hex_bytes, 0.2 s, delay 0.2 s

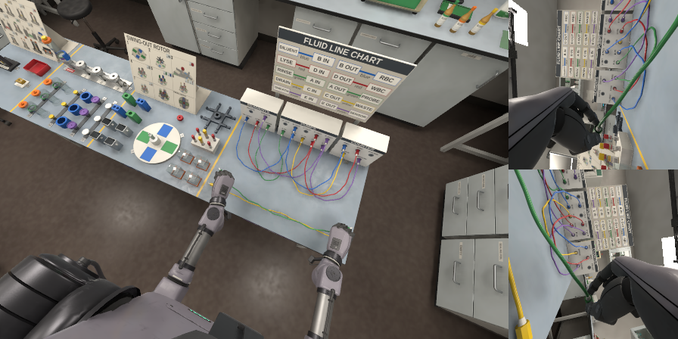R 375 826 54, 76 57 31, -3 -44 90, 0, tips 12 37 124, 21 58 125, 5 45 63, -12 43 56, -28 40 51. L -144 807 293, -37 52 77, -65 44 -62, 0, tips 12 -37 124, 21 -58 126, 5 -45 63, -12 -43 56, -28 -40 51. Base. Camera 926, 0 93 36, 100 0 0

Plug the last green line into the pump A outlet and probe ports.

7778A380C67E8BC653FFF8008068008007FA8008008008008008008008008008008866C37809AA8D199BFFB800800800800800800800800800800800800800800800800800800
